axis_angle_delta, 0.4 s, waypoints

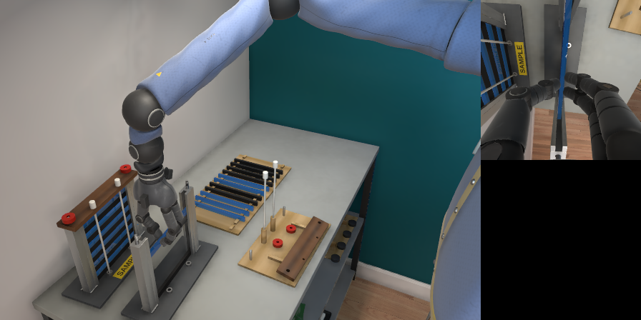R 799 8 185, 0 -2 -100, -100 -10 0, 3, tips 0 -11 176, 15 14 177, -15 14 177. Base. Camera 218 637 907, 41 -75 -52, -88 -47 -2

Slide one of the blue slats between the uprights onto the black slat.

position: 0.0 0.0 -9.0; rotation: 0.45 -0.89 -0.02 0.3; gripper: 0.0; thumb: 0.0 1.4 -0.6; index: 0.0 -1.1 -0.4; middle: 0.0 -1.1 -0.4
base: 0.0 0.0 0.0
